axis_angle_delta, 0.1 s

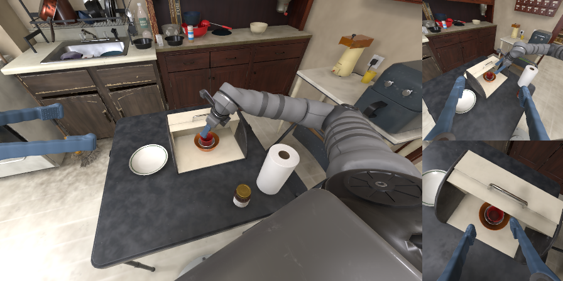R 557 -293 930, 49 0 -87, 37 -91 21, 80. L 432 90 1210, 37 -81 -45, -92 -39 -5, 124. Camera 89 -38 1426, 59 -33 -74, -49 -87 0

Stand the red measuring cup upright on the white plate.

right position: -0.3 0.1 -1.9; rotation: 0.34 -0.09 -0.94 11.7; gripper: 8.4
